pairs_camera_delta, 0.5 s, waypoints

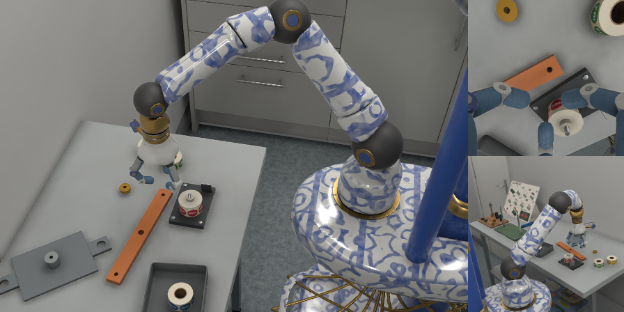R -168 59 1420, 1 69 72, 98 -14 12, 38, tips 0 -27 132, 23 13 132, -23 13 132. Base. Camera 1152, -1 -69 -73

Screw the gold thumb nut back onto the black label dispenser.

position x=-97 y=-12 z=+46 rotation rx=+0.3 ry=+1.0 rz=+1.3 grip=-1 thumb thumb_x=+0 thumb_y=+0 thumb_z=+0 index index_x=+0 index_y=+0 index_z=+0 middle middle_x=+0 middle_y=+0 middle_z=+0 | base forward=+0 left=+0 turn_left=+0.0
